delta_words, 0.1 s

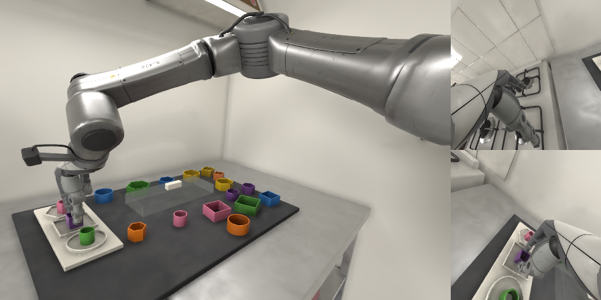R -294 269 446, 1 100 1, -72 0 69, 11, tips 15 30 134, 16 68 135, 7 49 67, -11 46 60. L -363 65 124, 0 100 0, 95 0 -30, 104, tips 9 10 133, 25 -112 135, 7 -113 135, -11 -113 131. Base. Camera 320, 2 23 97, 100 -9 0

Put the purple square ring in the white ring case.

R down 1 near 1 open 1t500500500i500501500m500500500r500499501 L right 0 B500500500
